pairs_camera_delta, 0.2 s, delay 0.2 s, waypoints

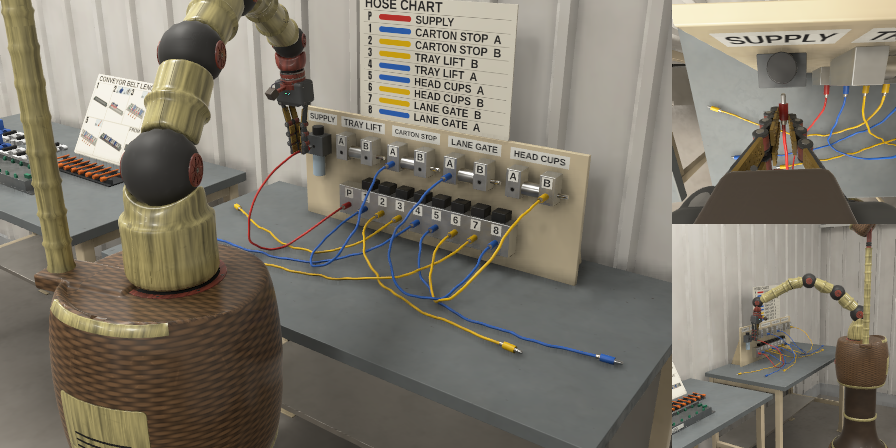R -93 -206 2006, 9 89 45, 79 21 -58, 13. Base. Camera 805, -2 -92 -38

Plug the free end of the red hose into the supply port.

position x=+10 y=-5 z=+11 rotation rx=+0.1 ry=+0.2 rz=+0.2 grip=-13 | base forward=+0 left=+0 turn_left=+0.0
